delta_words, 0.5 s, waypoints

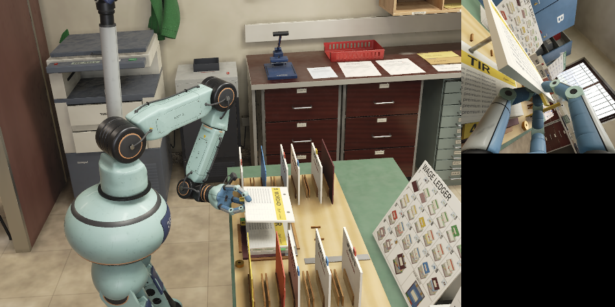R 6 919 1522, 79 -9 -61, -55 -55 -63, 1, tips 0 -5 145, 11 7 145, -6 3 141. Base. Camera 1058, -2 44 90, 100 5 0

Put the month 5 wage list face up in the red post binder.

R down 19 near 1 tipaway 0 open 13t500520487i476484482m517491487 B500500500
